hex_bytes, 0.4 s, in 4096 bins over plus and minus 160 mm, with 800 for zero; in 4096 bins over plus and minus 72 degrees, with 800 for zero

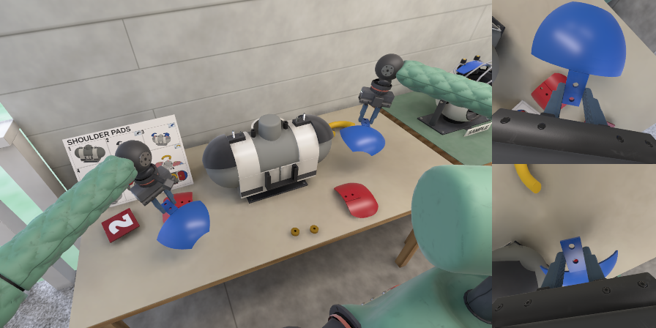R 441 611 900, -15 99 -4, 96 14 -23, 31. L -285 639 528, 15 99 3, -67 13 -73, 31. Base. Camera 827, -4 67 74, 100 6 0

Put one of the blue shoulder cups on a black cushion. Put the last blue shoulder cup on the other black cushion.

6B755C5ED7B681945ECE57E241A5F97BC7F7B90CE4800800800
